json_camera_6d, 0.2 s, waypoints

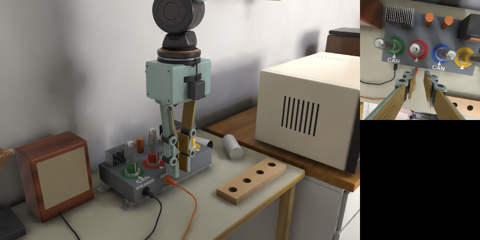R -4 101 781, -1 93 36, 71 -25 66, 24. Base. Camera 469, -1 -93 -38
{"arm": {"position": [-0.004, 0.101, 0.781], "rotation": [-0.707, -0.257, 0.659, 0.707, -0.246, 0.663], "gripper": 0.024}, "base": [0.000, 0.000, 0.000]}

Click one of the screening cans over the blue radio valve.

{"arm": {"position": [0.063, 0.056, 0.828], "rotation": [-0.741, -0.255, 0.622, 0.669, -0.189, 0.719], "gripper": 0.024}, "base": [0.000, 0.000, 0.000]}
